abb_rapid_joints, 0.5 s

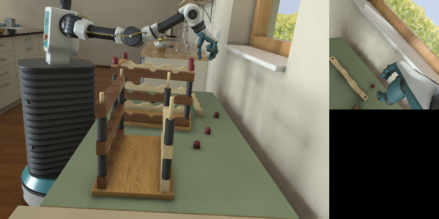R joints 84 44 44 25 -90 -19, 565 -643 298, -2 1 -100, 97 -24 -2, 39, tips 15 20 124, 23 74 125, 7 74 125, -10 40 66, -21 39 59. Torso joints 248. Base. Camera -284 -1672 455, 50 81 -32, 86 -50 7
MoveAbsJ [83.7,44.0,43.8,24.6,-90.3,-19.1], vmax, fine, tool0;
g_MoveTo 38.9;
Set_thumb [14.6,19.9,124.2];
Set_index [23.5,73.6,125.4];
Set_middle [6.8,74.0,125.4];
Set_ring [-9.6,40.3,65.8];
Set_little [-21.5,39.4,59.4];
Set_torso [247.9];
Set_base [0.0,0.0,0.0];

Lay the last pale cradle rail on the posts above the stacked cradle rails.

MoveAbsJ [65.5,37.6,54.0,21.2,-81.1,-1.3], vmax, fine, tool0;
Set_thumb [14.7,20.0,124.2];
Set_ring [-10.4,40.5,65.9];
Set_little [-21.4,39.4,59.5];
Set_base [-0.1,-0.2,0.0];
